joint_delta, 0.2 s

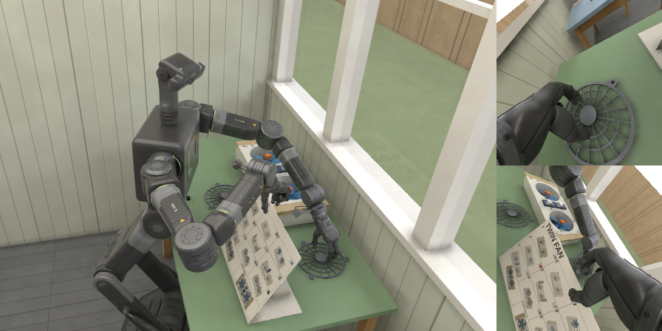R joints 92 62 -75 126 97 -66 7, 364 -145 1118, 0 0 -100, 50 86 0, 42, tips 15 19 124, 24 75 126, 6 76 125, -10 40 66, -22 39 60. L joints 80 8 -112 58 86 -28 12, 584 -38 844, 0 0 -100, -71 71 0, 58, tips 15 -10 124, 23 -83 125, 6 -84 125, -10 -40 66, -21 -39 60. Torso joints 352. Base. Camera 340 -1293 2006, -4 84 -54, 99 9 6

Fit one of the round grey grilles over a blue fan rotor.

Rt500501500i500500500m500500500r500500500l500500500 L479491504476500508484501t500500500i500500500r500500500l500500500 B500500500
